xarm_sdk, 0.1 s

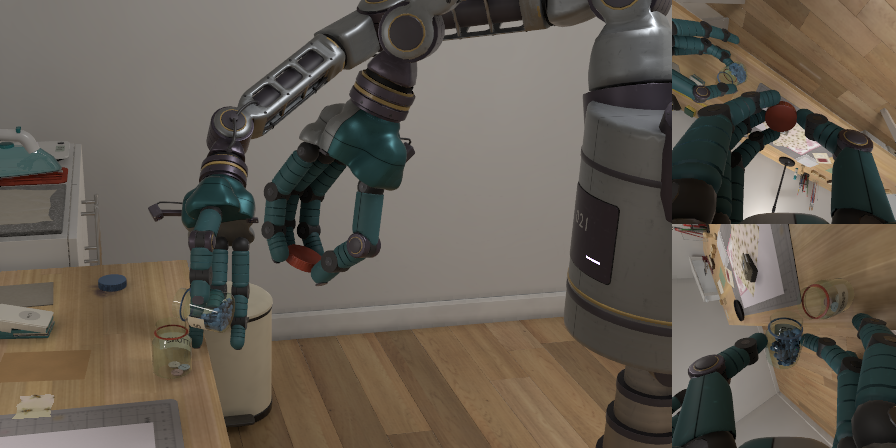R 832 -28 133, 22 76 -62, -21 -58 -79, 57, tips 0 -44 231, 37 124 232, 0 41 234, -37 124 232. L 700 159 283, 36 -10 -93, -48 83 -28, 48, tips 0 34 232, 37 -18 230, 0 -42 235, -37 -19 231. Camera 968 1413 796, -22 -91 -34, -97 23 2
right.set_servo_cartesian([831.9, -28.0, 132.9, -128.1, 1.7, -17.7])
right.set_gripper_position(239)
right.move_thumb(0.0, -43.7, 231.5)
right.move_index(36.8, 124.4, 232.0)
right.move_middle(0.0, 41.2, 233.9)
right.move_ring(-36.8, 124.4, 232.0)
left.set_servo_cartesian([699.9, 158.9, 283.3, -163.2, 14.7, -145.6])
left.set_gripper_position(202)
left.move_thumb(0.0, 34.5, 231.7)
left.move_index(36.8, -17.8, 230.2)
left.move_middle(0.0, -41.7, 235.0)
left.move_ring(-36.8, -19.3, 231.2)

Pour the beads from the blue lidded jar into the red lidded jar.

right.set_servo_cartesian([835.7, -26.2, 132.4, -128.1, 6.0, -21.5])
right.set_gripper_position(177)
right.move_thumb(0.0, -17.1, 223.2)
right.move_index(36.9, 124.1, 232.2)
right.move_middle(0.0, -0.8, 218.9)
right.move_ring(-36.9, 124.1, 232.2)
left.set_servo_cartesian([699.8, 158.9, 283.4, -163.1, 14.7, -145.6])
left.set_gripper_position(139)
left.move_thumb(0.0, 14.5, 225.1)
left.move_index(36.9, -17.5, 230.1)
left.move_middle(0.0, -9.2, 223.6)
left.move_ring(-36.9, -18.3, 230.7)
